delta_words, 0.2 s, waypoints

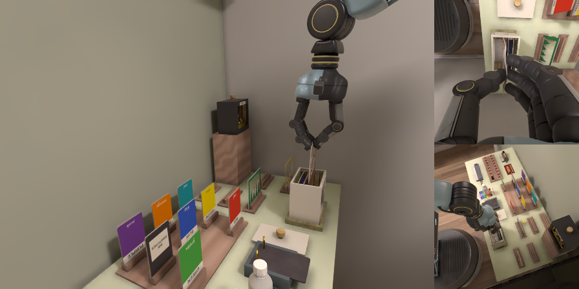R 241 164 591, -8 100 4, -87 -9 49, 0, tips 0 -12 176, 30 7 177, 0 9 179, -30 7 177. Base. Camera 386, -2 27 96, 100 6 0

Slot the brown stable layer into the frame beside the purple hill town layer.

R down 6t500504498i500499500m500493497r500499500 B500500500
